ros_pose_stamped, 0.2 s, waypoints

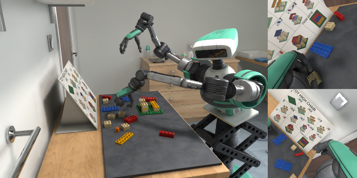R 541 -278 312, 0 -1 -100, 100 0 0, 96, tips 15 -12 123, 21 106 124, 4 106 125, -13 107 122, -28 104 102. L 673 -35 54, 0 -1 -100, -80 60 0, 12, tips 18 -28 106, 18 -65 108, 6 -43 74, -10 -40 66, -22 -39 59. Base. Camera 979 949 513, -33 -89 -32, -94 35 -1
right_pose: {position: {x: 0.5409, y: -0.2780, z: 0.3119}, orientation: {x: 0.706, y: 0.709, z: -0.002, w: 0.002}}
right_gripper: {position: 0.0960}
right_thumb: {thumb_x: 0.0150, thumb_y: -0.0120, thumb_z: 0.1231}
right_index: {index_x: 0.0211, index_y: 0.1056, index_z: 0.1242}
right_middle: {middle_x: 0.0040, middle_y: 0.1063, middle_z: 0.1253}
right_ring: {ring_x: -0.0125, ring_y: 0.1067, ring_z: 0.1216}
right_little: {little_x: -0.0281, little_y: 0.1044, little_z: 0.1022}
left_pose: {position: {x: 0.6727, y: -0.0350, z: 0.0542}, orientation: {x: 0.450, y: -0.893, z: 0.004, w: 0.004}}
left_gripper: {position: 0.0115}
left_thumb: {thumb_x: 0.0175, thumb_y: -0.0279, thumb_z: 0.1063}
left_index: {index_x: 0.0177, index_y: -0.0655, index_z: 0.1081}
left_middle: {middle_x: 0.0064, middle_y: -0.0434, middle_z: 0.0741}
left_ring: {ring_x: -0.0103, ring_y: -0.0405, ring_z: 0.0657}
left_little: {little_x: -0.0215, little_y: -0.0390, little_z: 0.0591}
base: {forward: 0.0000, left: 0.0000, turn_left: 0.000}

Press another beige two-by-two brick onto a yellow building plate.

right_pose: {position: {x: 0.5408, y: -0.2778, z: 0.3116}, orientation: {x: 0.706, y: 0.709, z: -0.002, w: 0.002}}
right_thumb: {thumb_x: 0.0149, thumb_y: -0.0120, thumb_z: 0.1231}
left_pose: {position: {x: 0.6883, y: -0.0278, z: 0.0445}, orientation: {x: 0.519, y: -0.855, z: 0.002, w: -0.001}}
left_gripper: {position: 0.0117}
left_thumb: {thumb_x: 0.0175, thumb_y: -0.0281, thumb_z: 0.1068}
left_index: {index_x: 0.0178, index_y: -0.0649, index_z: 0.1080}
left_middle: {middle_x: 0.0064, middle_y: -0.0435, middle_z: 0.0737}
left_ring: {ring_x: -0.0103, ring_y: -0.0405, ring_z: 0.0658}
left_little: {little_x: -0.0212, little_y: -0.0391, little_z: 0.0591}
